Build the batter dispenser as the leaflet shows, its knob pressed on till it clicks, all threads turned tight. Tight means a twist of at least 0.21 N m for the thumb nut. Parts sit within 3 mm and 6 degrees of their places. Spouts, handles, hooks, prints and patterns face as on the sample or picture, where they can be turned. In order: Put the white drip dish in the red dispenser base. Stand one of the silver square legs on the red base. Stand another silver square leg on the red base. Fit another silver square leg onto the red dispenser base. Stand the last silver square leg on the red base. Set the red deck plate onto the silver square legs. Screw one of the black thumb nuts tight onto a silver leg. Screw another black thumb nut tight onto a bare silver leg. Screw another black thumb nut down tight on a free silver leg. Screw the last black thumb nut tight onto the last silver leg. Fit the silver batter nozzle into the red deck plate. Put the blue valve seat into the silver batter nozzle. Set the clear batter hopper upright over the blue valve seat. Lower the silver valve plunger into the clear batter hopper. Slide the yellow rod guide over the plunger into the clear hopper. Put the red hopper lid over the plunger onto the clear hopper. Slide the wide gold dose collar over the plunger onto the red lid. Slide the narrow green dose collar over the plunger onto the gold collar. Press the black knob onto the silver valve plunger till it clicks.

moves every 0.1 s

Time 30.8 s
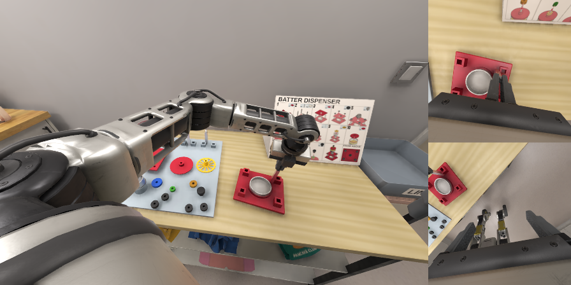C540 R584552260500600500578500437110e615509195 L561606336507597523595501468006e487541328 E539539

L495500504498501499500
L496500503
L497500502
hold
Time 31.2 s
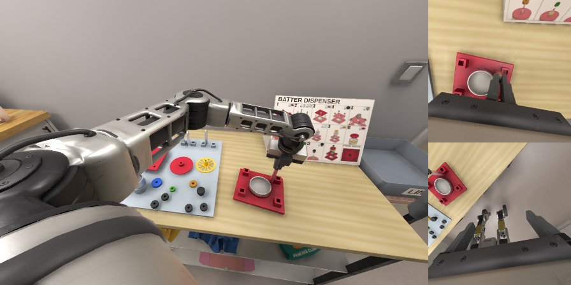C540 R584552260500600500578500437110e614509195 L560606338508597521595500468006e485541329 E539539

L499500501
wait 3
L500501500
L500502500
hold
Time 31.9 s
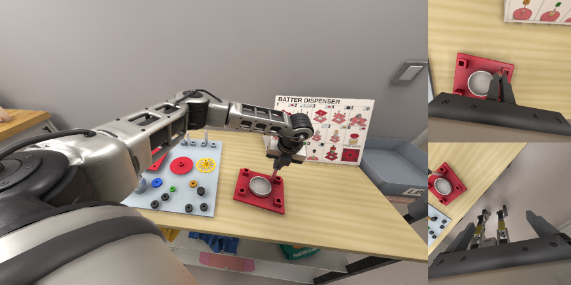C540 R584553260500600500578500437110e614509195 L560606338508597521595500468006e484541329 E539539

L500501500500500500522
hold
hold
hold
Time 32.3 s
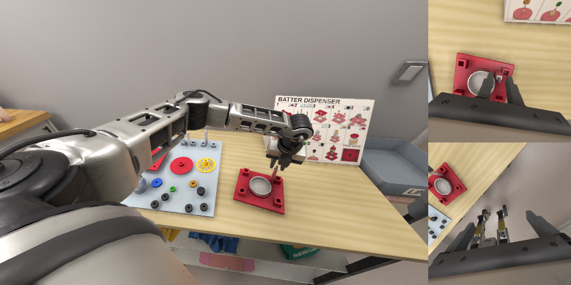C540 R584553260500600500578500437110e614509195 L560607338508597521595500468028e485541329 E539539

hold
hold
hold
hold
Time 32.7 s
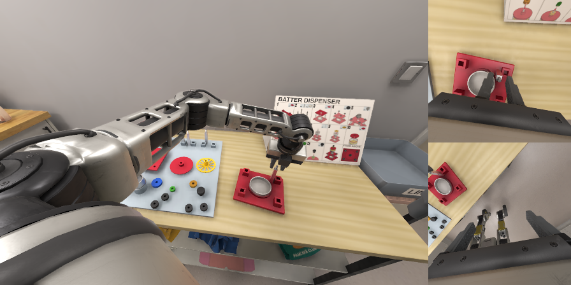C540 R584553260500600500578500437110e614509195 L560607338508597521595500468028e485541329 E539539

L500507500500499500500
L500515500501499500500
L500520501502499500500
L500520501503498499500
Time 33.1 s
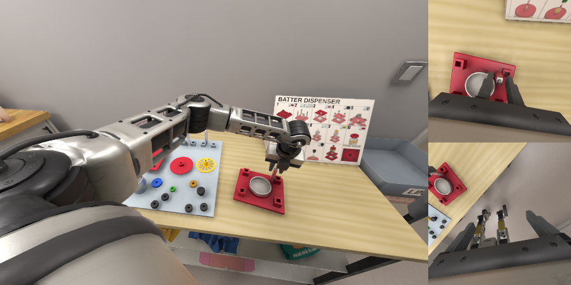C540 R584553260500600500578500437110e614509195 L560612338507597523595500469028e485544328 E539539

L500513500
L500505500
hold
hold
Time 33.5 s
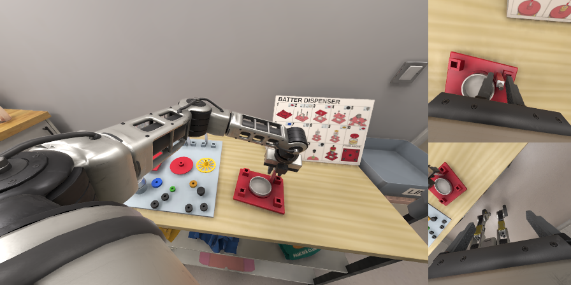C540 R584553260500600500578500437110e614509195 L560616338508597525596500470028e485546328 E539539

L500500500500500500472
hold
hold
hold
L500499500
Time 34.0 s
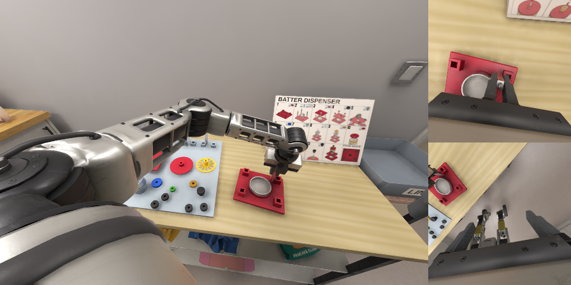C540 R584553260500600500578500437110e614509195 L560616338508597525596500470012e485546328 E539539

L500494500
L500488500
L500483500
L501481500
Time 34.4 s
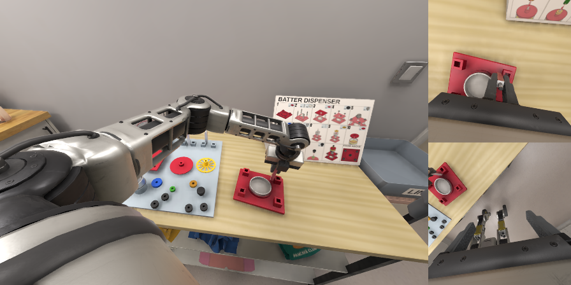C540 R584553260500600500578500437110e614509195 L560612338508597525595500470012e485544328 E539539

L505483497500501500500
L509488494
L510494493500501500500
L509499494500501500500
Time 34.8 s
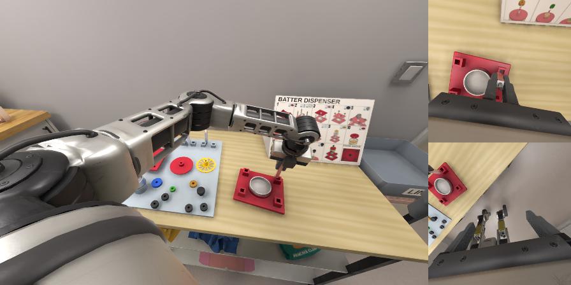C540 R584553260500600500578500437110e614509195 L563606336508597525595500469012e487541328 E539539

L506501496
L503501498
L501501499
hold
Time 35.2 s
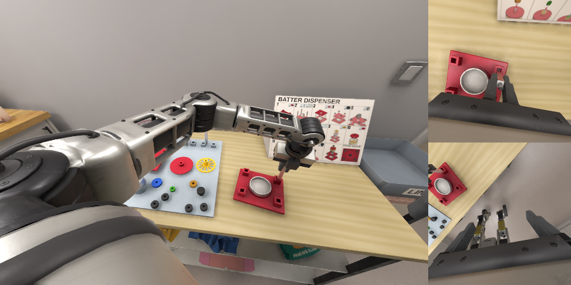C540 R584553260500600500578500437110e614509195 L565606335508597525595500469012e489542327 E539539

hold
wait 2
L502502505
L503504509
L502506507
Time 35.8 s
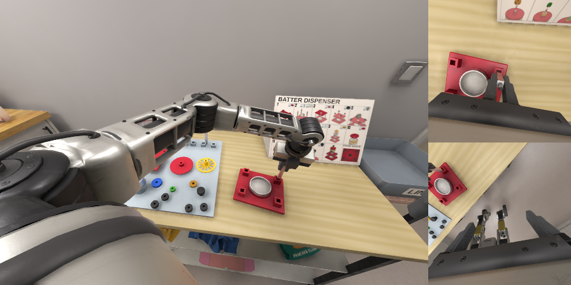C540 R584553260500600500578500437110e614509195 L565607337508597525595500469012e490542326 E539539

L501506502500501500500
L501506500
L500507500
L500512500
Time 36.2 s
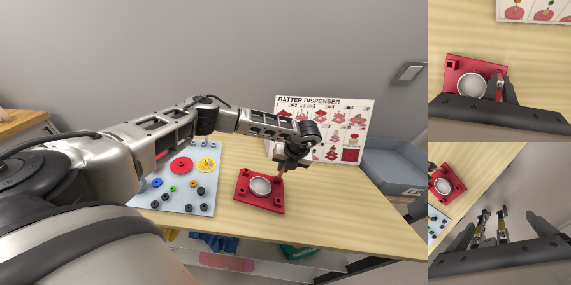C540 R584553260500600500578500437110e614509195 L566610337508597524595500468012e490544326 E539539

L500515500
L500513500
L500508500
L500504500
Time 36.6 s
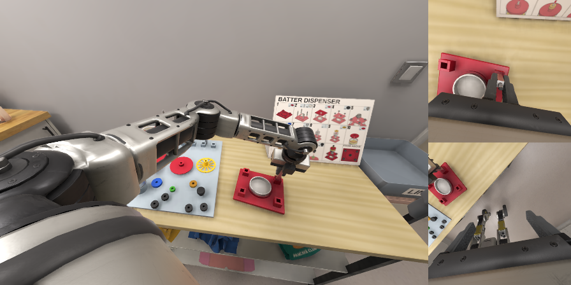C540 R584553260500600500578500437110e614509195 L566616337508597524595500468012e491546325 E539539

hold
hold
L500500500500500500519
hold
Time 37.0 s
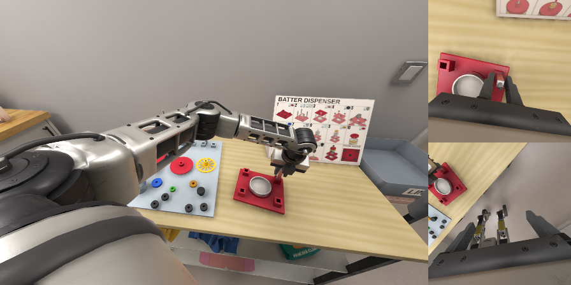C540 R584553260500600500578500437110e614509195 L566616337508597524595500468031e491547325 E539539

hold
hold
L500496500
L500489500
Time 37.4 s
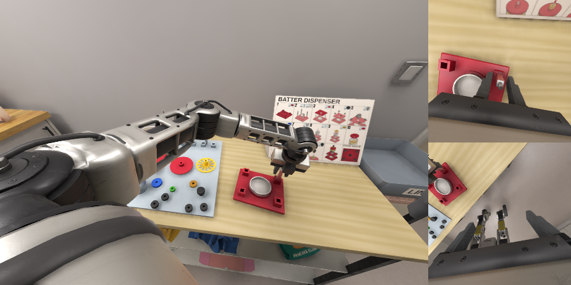C540 R584553260500600500578500437110e614509195 L566615337508597524595500468031e491546325 E539539

L500480500
L500473500
L499469501
L496467503
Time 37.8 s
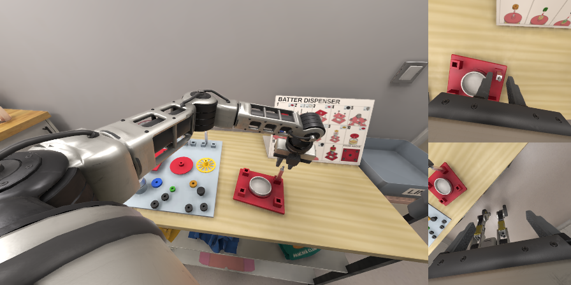C540 R584553260500600500578500437110e614509195 L565602338508597524595500468031e490541327 E539539

L489471509
L478479519
L470489526
L464497531e465495511
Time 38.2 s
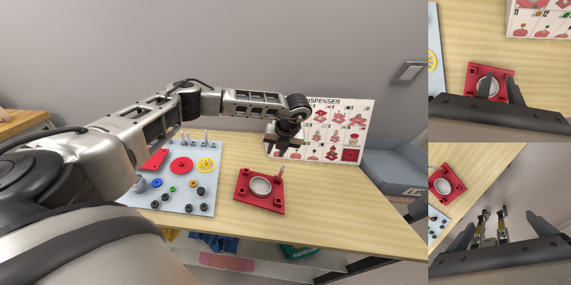C540 R584553260500600500578500437110e614509195 L555595347508597524595500468031e480536331 E539539

L462502533e464497509
L461504533e463500507
L461504532500501500500e464502505
L462502533e466501503
